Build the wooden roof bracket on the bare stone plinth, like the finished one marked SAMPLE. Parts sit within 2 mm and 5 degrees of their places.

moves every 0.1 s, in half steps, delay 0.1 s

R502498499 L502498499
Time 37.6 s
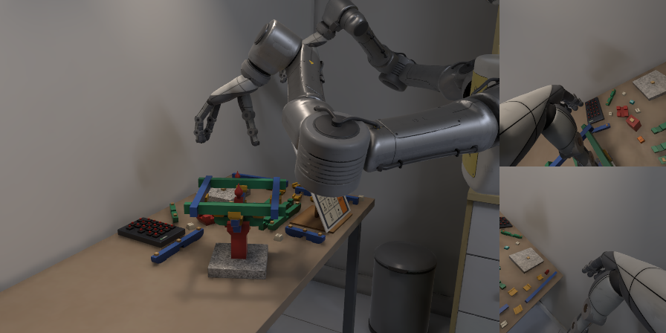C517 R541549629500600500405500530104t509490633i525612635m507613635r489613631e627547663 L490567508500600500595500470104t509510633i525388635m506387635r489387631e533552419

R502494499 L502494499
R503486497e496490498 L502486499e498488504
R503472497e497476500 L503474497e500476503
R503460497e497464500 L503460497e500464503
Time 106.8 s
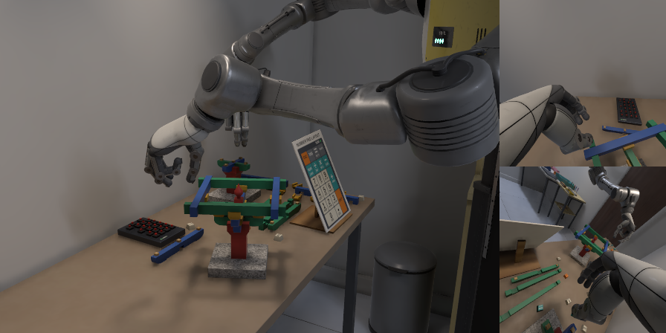C517 R497583569499600499506499400040t514523634i525579636m507579636r489543571e557489635 L467575463503592538600497501025t515470634i526429636m507428636r489457571e561529385

R577542574502462499500
R585544565502462499500
R593544550502462499500
R600544536502462499500
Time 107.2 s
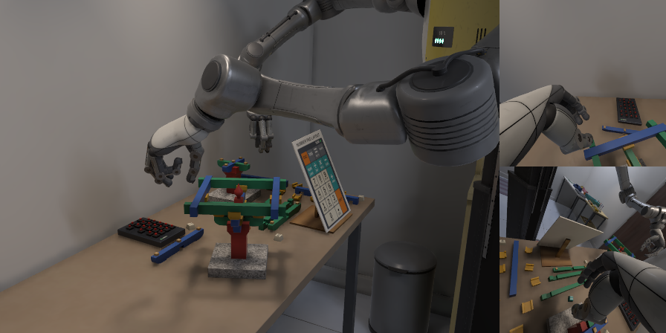C517 R511591583499600499530500405040t514523634i525579636m507579636r489543571e562488637 L468575463503592538600497501025t515470634i526429636m507428636r489457571e561529385

R603542521502462499500
R605538511502462499500
R608536502502464499500e511502504
R607536494502466499500
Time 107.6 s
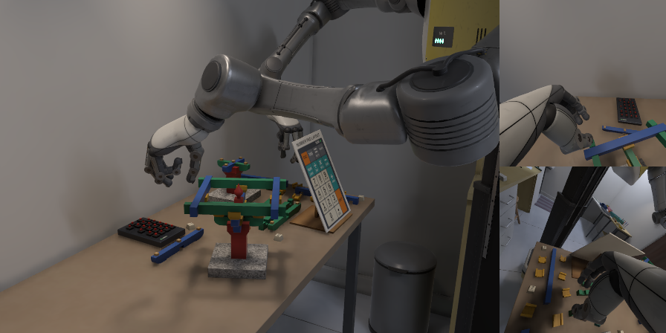C517 R532601589499600499556500417040t514523634i525579636m507579635r489543571e567487639 L468575463503592538600497501025t515470634i526429636m507428636r489457571e561529385

R606536493502466499500
R606538493502468499500
R600546492500470500500
R589552491500474500500
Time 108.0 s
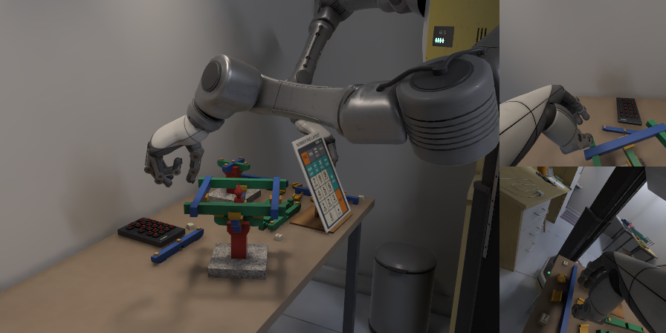C517 R557611588500600500577500436040t514523634i525579636m507579636r489543571e571492640 L468575463503592538600497501025t515470634i526429636m507428636r489457571e561529385

R563550495500482500500
R536544496500488500500
R516526497
hold
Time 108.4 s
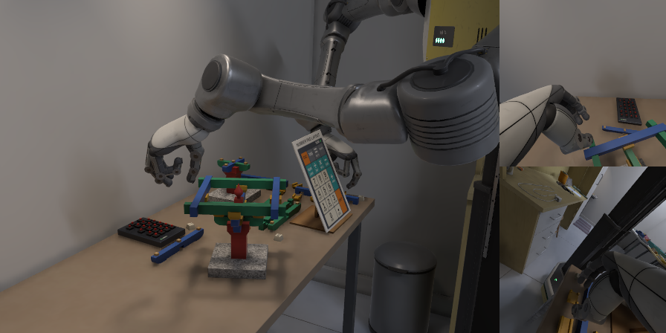C517 R569621587500600499584500446040t514523634i525579636m507579636r489543571e574500640 L468575463503592538600497501025t515470634i526429636m507428636r489457571e561529385

hold
hold
hold
R502512499
R500526497
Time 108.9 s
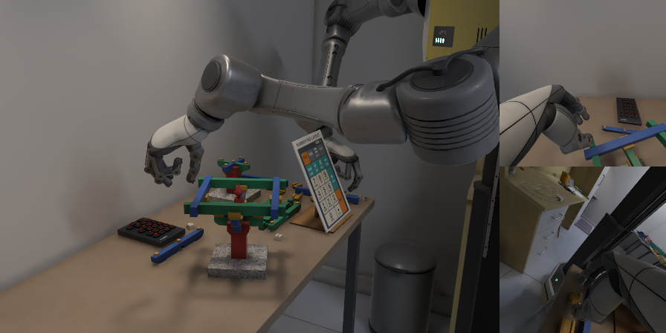C517 R569622587500600500584500446040t514523634i525579636m507579636r489543571e575502640 L468575463503592538600497501025t515470634i526429636m507428636r489457571e561529385

R500528497
R502522499
R503512497
hold
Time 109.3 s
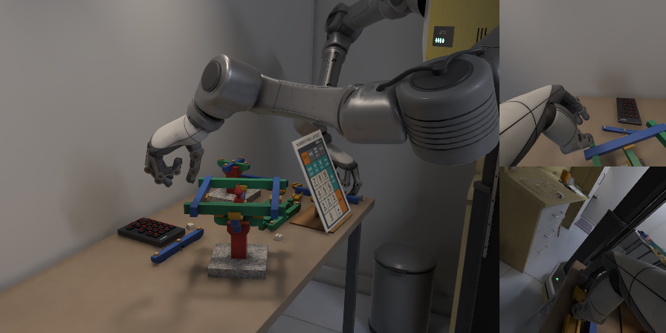C517 R569628586500600499584500446040t514523634i525579636m507579635r489543571e576507639 L468575463503592538600497501025t515470634i526429636m507428636r489457571e561529385

hold
hold
Rt500503500i500498500m500498500
Rt501506500i500495500m500495500
hold
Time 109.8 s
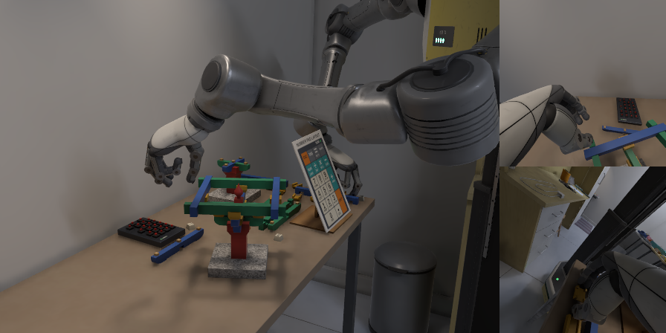C517 R569628586500600500584500446037t514524634i526577636m507577635r489543571e576507639 L468575463503592538600497501025t515470634i526429636m507428636r489457571e561529385

Rt501505500i500495500m500495500
Rt501505500i500495500m500495500
Ri500495500m500495500
Rt501505500i500494500m500495500
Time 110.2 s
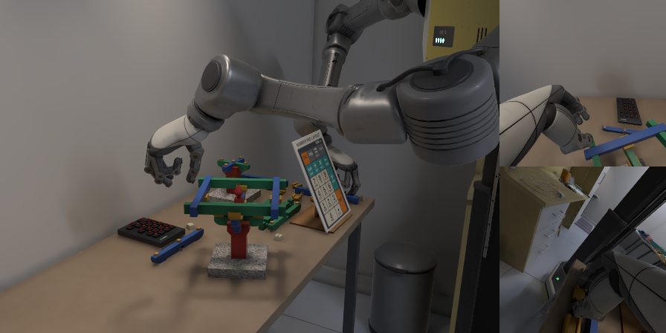C517 R569628586500600500584500446028t515528634i526572636m507571635r489543571e576507639 L468575463503592538600497501025t515470634i526429636m507428636r489457571e561529385

Rt501505500i500494500m500495500
Rt501506500i500494500m500495500
Rt500502500i500494500m500499500
Rt501506499i500498499m500498499
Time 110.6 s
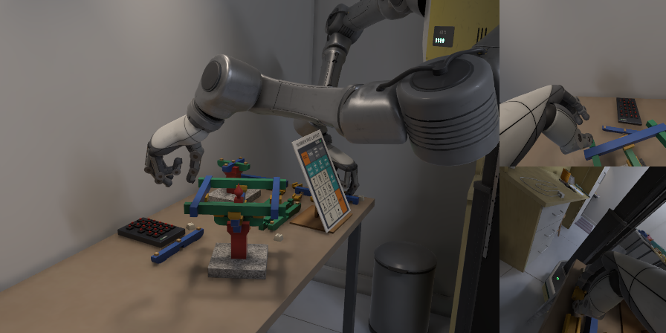C517 R569627586499600500584500446021t515529635i526566636m507567636r489543571e575507639 L468575463503592538600497501025t515470634i526429636m507428636r489457571e560529385

Rt501512497i499496498m499496498r500500498
Rt502518495i499495497m499493497r500500497
Rt502518495i499493498r500500497
Rt502517495i499492498m500492497r500500497
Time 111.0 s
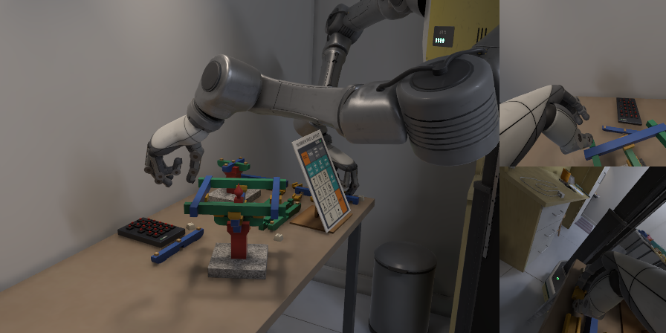C517 R569628586499600500584500446020t515531635i526566635m506567636r489544569e576507639 L468575463503592538600497501025t515470634i526429636m507428636r489457571e560529385

Rt501516496r500500497
Rt501516496r500500497
Rt501517496r500501497
Rt501517495r500501497
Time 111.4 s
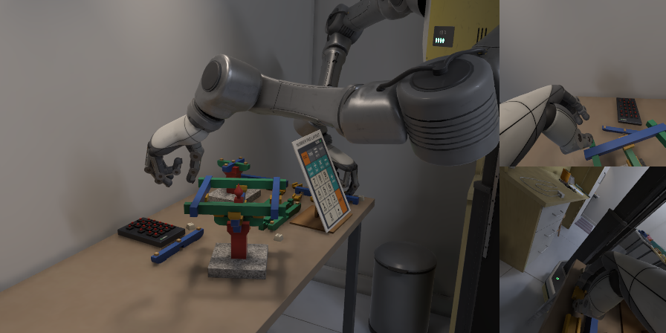C517 R569628586499600500584500446019t515531635i526565636m507567635r489544566e576507639 L468575463503592538600497501025t515470634i526429636m507428636r489457571e561529385

Rt501517495r500501497
Rt501517495r500501497
R503500500t501517495
Rt501517495r500501498
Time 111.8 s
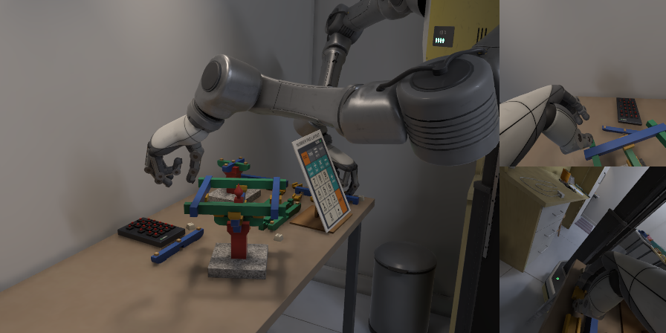C517 R569628586500600500584500446019t515531635i526565636m507567635r489545562e576507639 L468575463503592538600497501025t515470634i526429636m507428636r489457571e561529385

R503500500502500499500t501517495r500501499
Rt501517495r500501499
Rt501516495
Rt501516495
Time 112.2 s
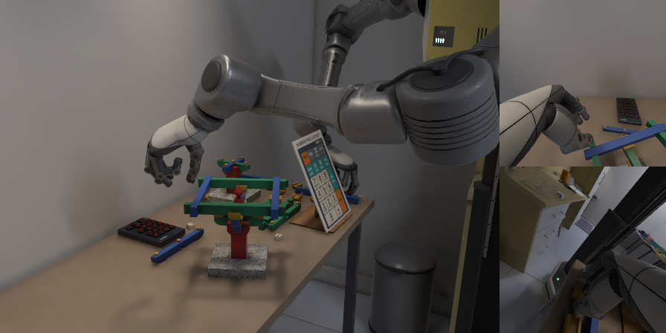C517 R569628586500600500584500446019t515531634i526565636m507567636r489546560e575508639 L468575463503592538600497501025t515470634i526429636m507428636r489457571e561529385

Rt501516496
Rt501516496
R502498499t501516496
R502496499t501517496
R502490499t501517496
R496466501500506500500t501517495i498492497
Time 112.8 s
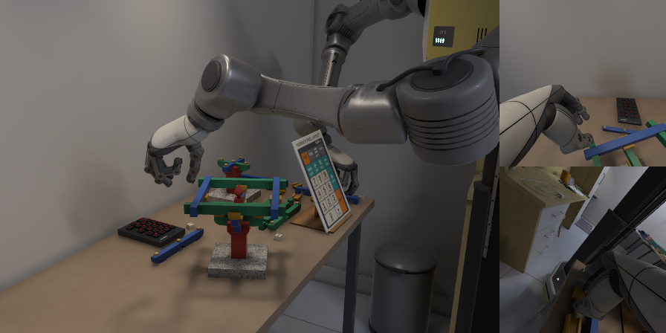C517 R569627586500600500584500446019t515531634i526565636m507567635r489546560e575507639 L468575463503592538600497501025t515470634i526429636m507428636r489457571e560529385

R485444504500512500500t501516495
R466440512500522500500t501516495
R447448518500532500500t501516495
R435458522500536500500t501516496
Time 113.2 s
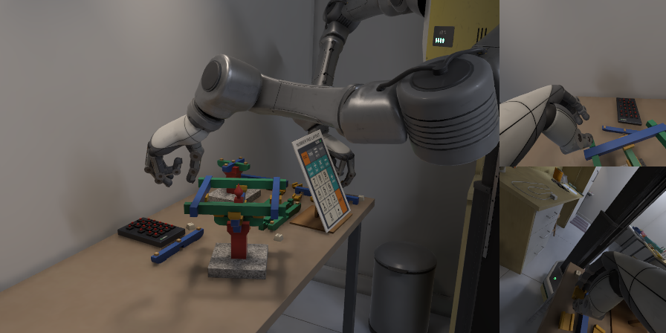C517 R563617588500600500577500436019t515531634i525565635m507567635r489546560e573494640 L468575463503592538600497501025t515470634i526429636m507428636r489457571e561529385

R434466524497536500500t501516496
R437472524497536500500t501516496
R438476523500536500500t501517496
R438478520500536500500t501517496
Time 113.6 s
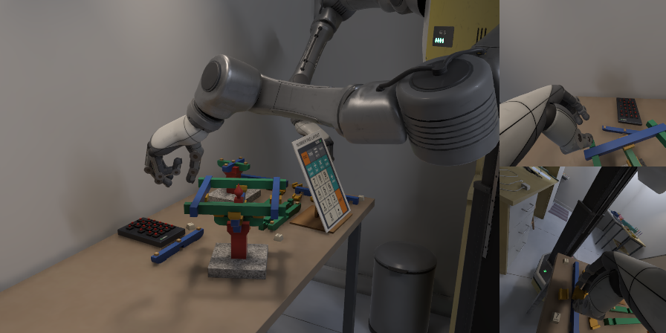C517 R550610593501600499560499420019t515531634i525565635m507566635r489546560e571488640 L467575463503592538600497501025t515470634i526429636m507428636r489457571e561529385

R437476515500536500500t501517496
R439476511500534500500t501517495
R441476507500534500500t501517495
R440476503500536500500t501517495
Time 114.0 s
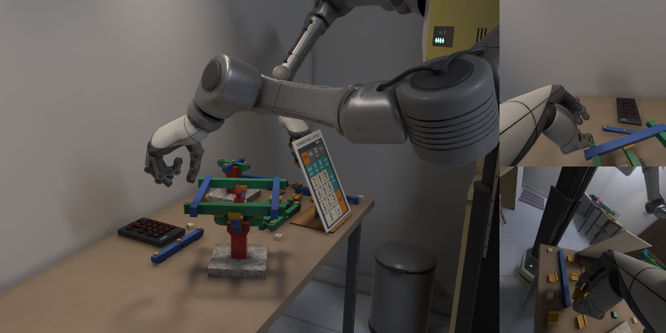C517 R537606597501600499536499407019t515531635i525565635m507567635r489546560e570485640 L468575463503592538600497501025t515470634i526429636m507428636r489457571e561529385

R442478499501536502500t501516495
R442476493500536503500t501516495
R441476489498534501500t501516496
R440476484500534500500t501516496e485496494
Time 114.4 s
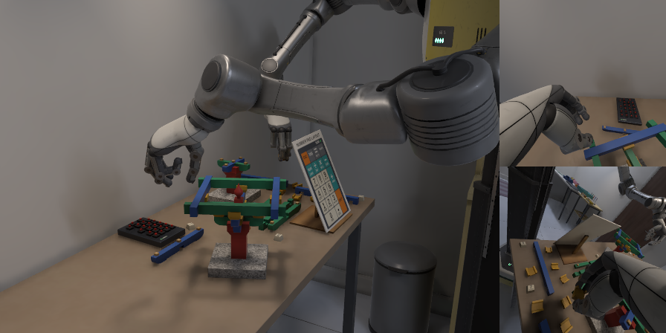C517 R523601597501600499510499400019t515531634i525565635m507567635r489546560e569483639 L468575463503592538600497501025t515470634i526429636m507428636r489457571e561529385

R439476480500536500500t501516496
R440474474500536503500t501517496
R442474470500536503500t501517496
R439474467498536501500t501517496
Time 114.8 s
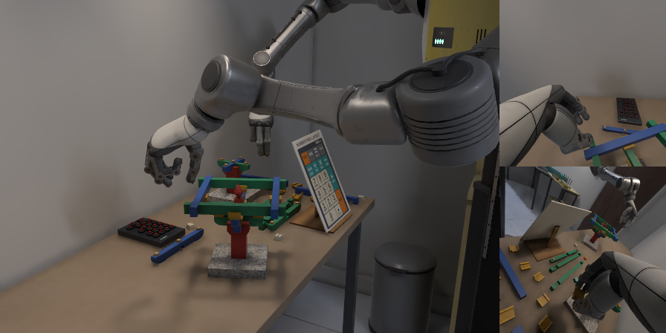C517 R509596593501600499483499401019t515531635i525565635m507567635r489546560e566482638 L467575463503592538600497501025t515470634i526429636m507428636r489457571e560529385

R436478467500536500500t500517495
R432488465501534502500t500517495
R434498464500532503500t500517495
R452514470500524503500t500516495
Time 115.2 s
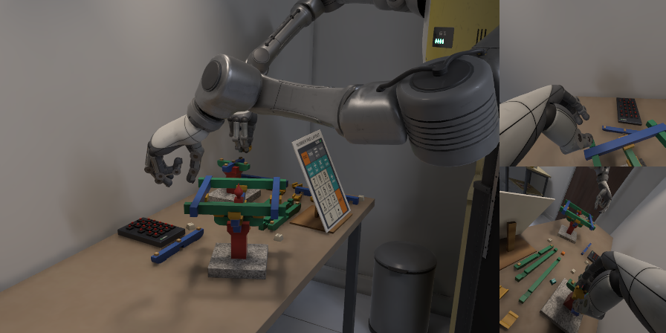C517 R495592586501600499458499409019t515531635i525565635m507567635r489546560e562483637 L468575463503592538600497501025t515470634i526429636m507428636r489457571e561529385

R475526482500512503500t500516495e475532489
R494522492500504503500t500516495
Rt500516496
Rt500516496
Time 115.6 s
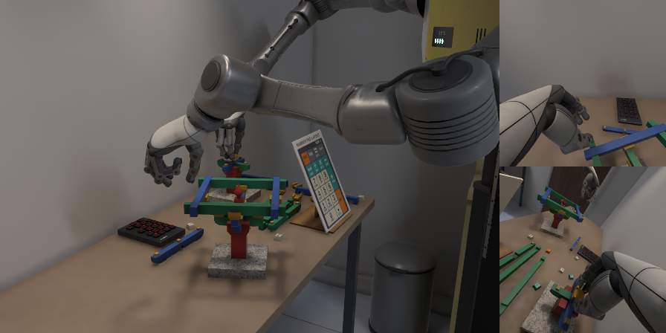C517 R487597582500600498447498415019t515531634i525565635m507567635r489546560e557488635 L467575463503592538600497501025t515470634i526429636m507428636r489457571e561529385

Rt500516496
Rt500517496
R502502499504500502500t500517496
R503504497507502505500t500517495
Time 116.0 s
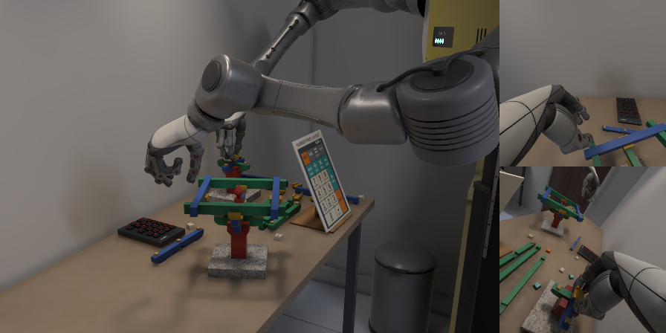C517 R487597582500600498447498415019t515531635i525565635m507566635r489546560e557488635 L468575463503592538600497501025t515470634i526429636m507428636r489457571e561529385

R503504497t500517495
R503504497501500502500t500517495
R503506497t500516495
R503508497t500516495
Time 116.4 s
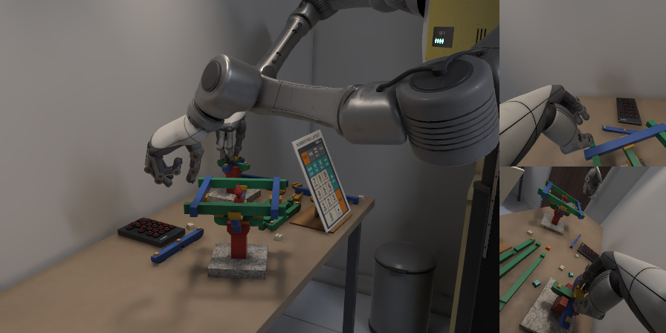C517 R487598582498600501447500415019t515531635i525565635m507567635r489546560e557488635 L468575463503592538600497501025t515470634i526429636m507428636r489457571e561529385

Rt500516495
Rt500517496
Rt500516496
Rt500516496
Rt500512497i499494499m500494498
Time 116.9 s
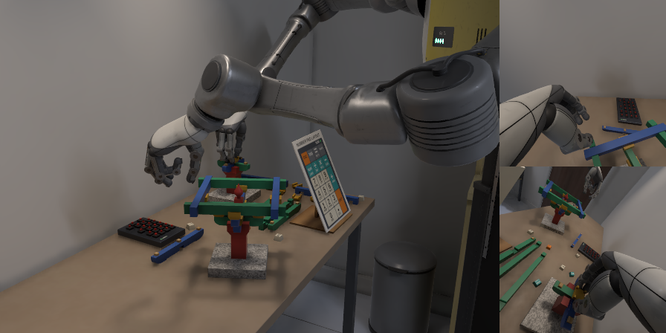C517 R487599582498600501447500415019t515531634i525565635m507567635r489546560e557489635 L468575463503592538600497501025t515470634i526429636m507428636r489457571e561529385

Rt500504499i500498499m500498499
Rt500499500i500501500m500501500
hold
Rt500499500i500501500m500501500
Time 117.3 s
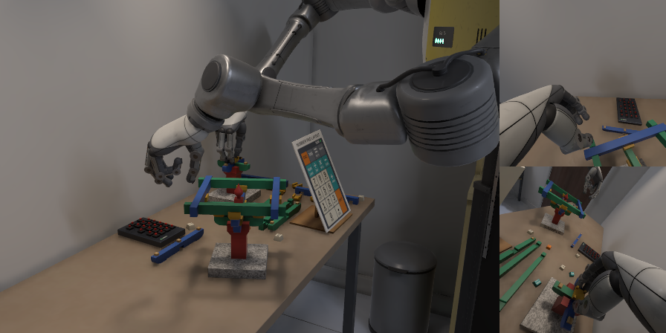C517 R487599582498600501447500415022t515529634i526567635m507568636r489546560e557489635 L468575463503592538600497501025t515470634i526429636m507428636r489457571e561529385

Rt500499500i500501500m500501500
Rt500497500i500503500m500503500
Rt499493500i500509500m500507500r500499503
Rt499492500i500512500m500507500r500499506
Rt499492500i500512500r500499507
